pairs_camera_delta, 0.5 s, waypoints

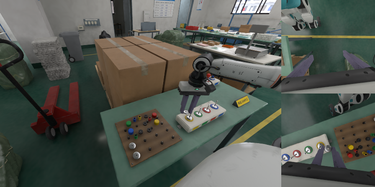R 240 90 575, -1 81 59, -100 -2 1, 33. L -479 199 146, 0 81 59, -82 34 -46, 128. Base. Camera 528, 0 -81 -59

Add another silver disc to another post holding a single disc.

R: position x=+103 y=-22 z=+41 rotation rx=+0.1 ry=+0.2 rz=-0.2 grip=-6 | L: position x=+0 y=+0 z=+0 | base forward=+0 left=+0 turn_left=+0.0
